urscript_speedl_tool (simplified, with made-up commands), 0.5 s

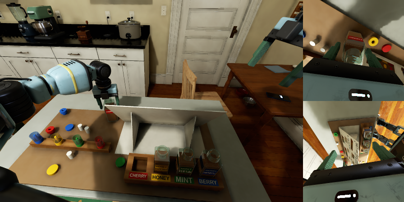R 328 166 330, -25 97 -3, 8 -1 -100, 110. L -226 462 513, 0 100 -2, 99 1 16, 77. Base. Head 15 40. Camera 581, 0 64 77, 100 0 0

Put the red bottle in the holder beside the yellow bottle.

right: speedl(in_tool([0.000, 0.000, 0.000, 0.00, 0.00, 0.00]), a=5)
right: rq_move(0)
left: speedl(in_tool([0.000, 0.001, -0.002, 0.01, 0.00, 0.00]), a=5)
left: rq_move(163)
set_base([0.000, 0.000, 0.000])
set_head([0.00, 0.00])
